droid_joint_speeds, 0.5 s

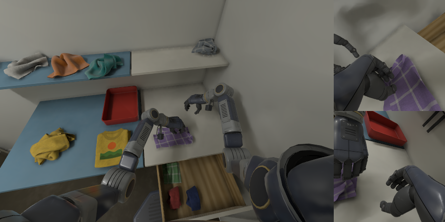R joints 33 34 -22 71 47 -83 -58, 557 -250 876, 0 5 -100, 65 76 3, 40, tips 15 19 124, 21 74 125, 4 74 125, -12 75 121, -28 76 109. L joints -30 32 4 54 42 -68 -74, 463 -147 805, 0 -17 -99, 0 99 -17, 13, tips 15 -33 124, 21 -61 126, 4 -61 125, -13 -61 121, -28 -64 109. Torso joints 637. Base. Head -10 52. Camera 113 -19 1491, 60 -10 -79, -17 -98 0

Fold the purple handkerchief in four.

[0.00, 0.00, 0.00, 0.00, 0.00, 0.00, 0.00, 0.59, 0.000, 0.000, 0.000, 0.000, 0.000, 0.000, 0.000, 0.000, 0.000, 0.000, 0.000, 0.000, 0.000, 0.000, 0.000, -0.04, 0.11, -0.07, -0.14, -0.18, 0.05, 0.16, 0.86, 0.000, 0.000, 0.000, 0.000, 0.000, 0.000, 0.000, 0.000, 0.000, 0.000, 0.000, 0.000, 0.000, 0.000, 0.000, 0.000, 0.000, 0.000, 0.000, 0.00, 0.00]
